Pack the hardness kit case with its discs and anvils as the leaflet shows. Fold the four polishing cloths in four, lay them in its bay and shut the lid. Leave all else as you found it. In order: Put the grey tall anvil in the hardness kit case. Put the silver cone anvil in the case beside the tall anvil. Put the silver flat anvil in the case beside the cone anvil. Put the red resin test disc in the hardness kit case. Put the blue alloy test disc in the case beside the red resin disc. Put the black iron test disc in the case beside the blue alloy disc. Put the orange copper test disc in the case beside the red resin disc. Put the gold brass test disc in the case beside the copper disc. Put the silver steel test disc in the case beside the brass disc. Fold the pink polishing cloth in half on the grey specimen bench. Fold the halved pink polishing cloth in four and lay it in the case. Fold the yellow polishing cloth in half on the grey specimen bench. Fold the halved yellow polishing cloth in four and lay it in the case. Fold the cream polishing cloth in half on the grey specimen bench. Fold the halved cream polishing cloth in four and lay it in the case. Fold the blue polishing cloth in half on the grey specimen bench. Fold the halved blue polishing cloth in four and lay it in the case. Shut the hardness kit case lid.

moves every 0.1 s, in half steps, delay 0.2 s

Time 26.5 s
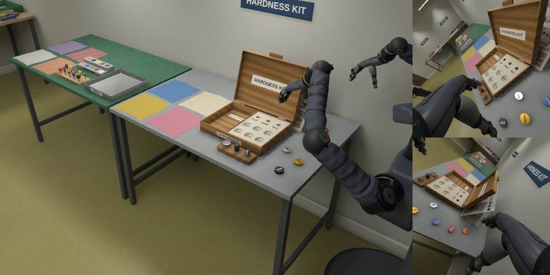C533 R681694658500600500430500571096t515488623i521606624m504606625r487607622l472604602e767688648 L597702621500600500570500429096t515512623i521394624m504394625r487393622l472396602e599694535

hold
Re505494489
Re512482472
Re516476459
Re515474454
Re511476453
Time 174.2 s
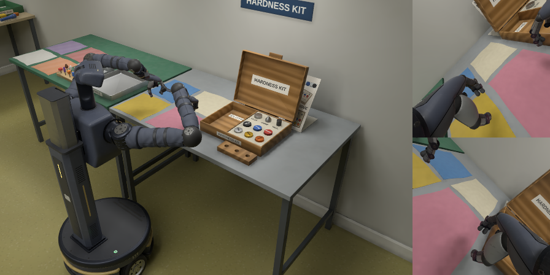C533 R474762704501600502548498588046t515517624i524577626m506577625r490540566l478539559e483735606 L427754745501600501420501440047t515484624i523422626m506422625r490460566l478461560e334711769

R500546500 L526570480
R500542500r500500499 L513568489
R500536500 L503558497
R498528499 L500548500
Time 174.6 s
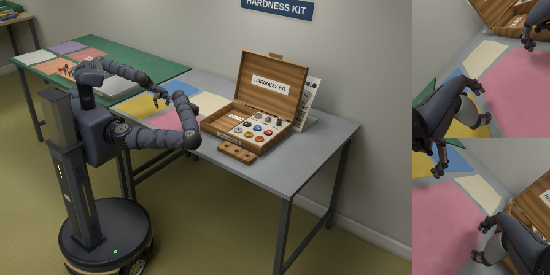C533 R475773704501600502548498588048t515515624i524578626m506578625r490540567l479539560e483738604 L434769740502600501420502439047t515484624i523422626m506422625r490460566l478461560e344716768

R500520500 L500534500
R500514500 L500524500
L500512500
hold
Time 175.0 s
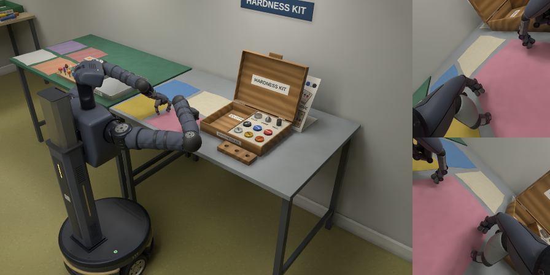C533 R475779704501600502548498588048t515515624i524578626m506578625r490540566l479539560e483741603 L435779740502600501420502439047t515484624i523422626m506422625r490460566l478461560e347722769

hold
R500500500 L500500500
R500504500 L500502500
R500506500 L500506500
R500508500 L498508499
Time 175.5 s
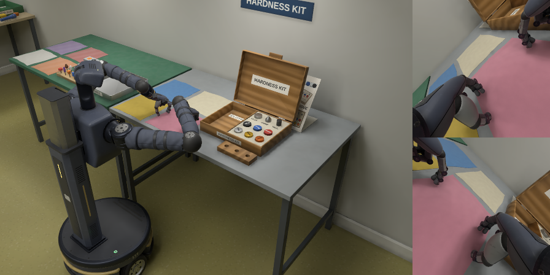C533 R474779704501600502548498588048t515515624i524578626m506578625r490540566l479539560e483741603 L435779739502600501421502439047t515484624i523422626m506422625r490460566l478461560e347723769

R500506500 L498506499
R500504500 L499504502e501496498
R500504500 L499504502499500502500
Lt500501500
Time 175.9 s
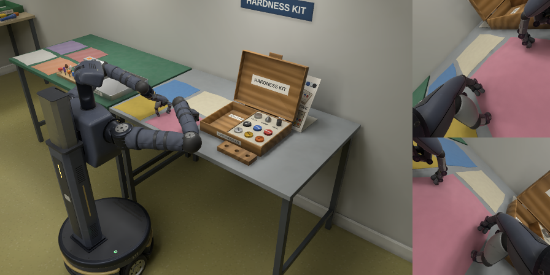C533 R474780704501600502548498588048t515515624i524578626m506578625r490540566l479539560e483741603 L435780739502600501421502439047t515484624i523422626m506422625r490460566l478461560e347723769

hold
hold
Rt500505500i500494499m500496500 L500502500t500496500i500506500m500505500
hold
Ri500494500m500496500 Lt500496500i500506500m500505500
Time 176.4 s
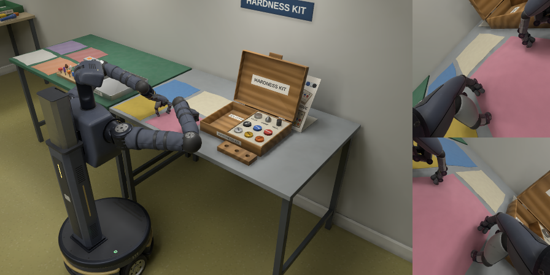C533 R474780704501600502548498588048t515516624i524578626m506578625r490540566l479539560e483741603 L434781740501600501421501439047t515484624i523422626m506422625r490460566l478461560e347723769

Rt500504500i500496500m500496500 Lt500496500i500506500m500505500
Rt500504500i500496500m500496500 Li500506500m500505500
Rt500504500i500495500m500496500 Lt500496500i500506500m500505500
Rt500504500i500495500m500496500 Lt500496500i500506499m500505500
